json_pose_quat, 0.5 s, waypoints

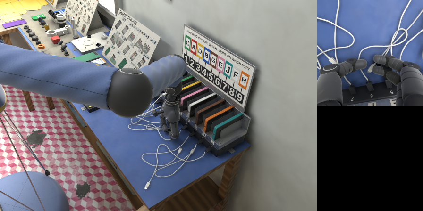R 715 -487 16, -1 0 -100, 32 95 0, 14, tips 0 -19 159, 15 17 161, -15 17 160. Base. Camera 107 -1206 1001, 45 60 -66, 81 -59 1
{"arm": {"position": [0.715, -0.487, 0.016], "rotation": [0.005, -0.162, -0.987, 0.001], "gripper": 0.014, "thumb": [0.000, -0.019, 0.159], "index": [0.015, 0.017, 0.161], "middle": [-0.015, 0.017, 0.160]}, "base": [0.000, 0.000, 0.000]}

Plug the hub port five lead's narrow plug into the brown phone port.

{"arm": {"position": [0.731, -0.486, 0.013], "rotation": [0.003, -0.016, -1.000, 0.005], "index": [0.015, 0.017, 0.160], "middle": [-0.015, 0.017, 0.159]}}
